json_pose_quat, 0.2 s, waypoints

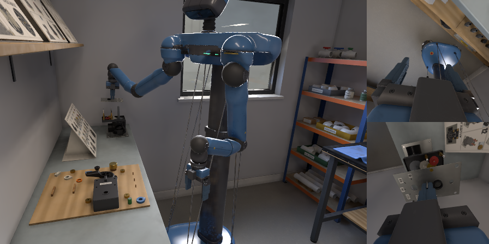R 146 -847 1153, 1 -11 -99, 91 -40 6, 4. L 300 233 940, 0 0 -100, 0 -100 0, 94. Base. Camera 970 851 1541, -65 -70 -30, -74 67 4
{"right": {"position": [0.146, -0.847, 1.153], "rotation": [0.050, 0.837, 0.544, -0.025], "gripper": 0.004}, "left": {"position": [0.300, 0.233, 0.940], "rotation": [0.001, -1.000, -0.002, -0.001], "gripper": 0.094}, "base": [0.000, 0.000, 0.000]}

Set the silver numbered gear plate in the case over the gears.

{"right": {"position": [0.146, -0.844, 1.133], "rotation": [0.026, 0.838, 0.545, -0.013], "gripper": 0.000}, "left": {"position": [0.300, 0.234, 0.940]}}
